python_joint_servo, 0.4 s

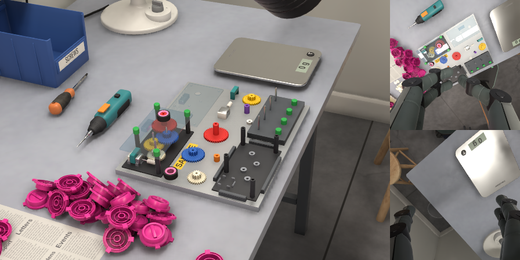R joints 57 -20 19 -11 -77 -70, 623 -17 215, 0 0 -100, 0 100 0, 126, tips 0 -75 146, 12 74 147, -12 74 147. L joints 5 42 114 47 -113 107, 417 387 320, 0 0 -100, 0 -100 0, 7, tips 0 13 143, 12 -11 145, -12 -11 145. Torso joints 889. Base. Camera -415 923 735, 69 -43 -59, -55 -83 -4
right.servo_j([0.992, -0.356, 0.326, -0.198, -1.352, -1.225])
right.gripper.move(0.126)
right.move_thumb(0.000, -0.075, 0.146)
right.move_index(0.012, 0.074, 0.147)
right.move_middle(-0.012, 0.074, 0.147)
left.servo_j([0.090, 0.738, 1.993, 0.813, -1.964, 1.874])
left.gripper.move(0.007)
left.move_thumb(0.000, 0.013, 0.143)
left.move_index(0.012, -0.011, 0.145)
left.move_middle(-0.012, -0.011, 0.145)
torso.move(0.889)
base.move(0.000, 0.000, 0.000)

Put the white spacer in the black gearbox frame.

right.servo_j([1.000, -0.355, 0.311, -0.195, -1.345, -1.223])
left.servo_j([0.077, 0.709, 1.990, 0.779, -1.959, 1.808])
left.gripper.move(0.016)
left.move_thumb(0.000, 0.017, 0.146)
left.move_index(0.012, -0.016, 0.147)
left.move_middle(-0.012, -0.016, 0.147)
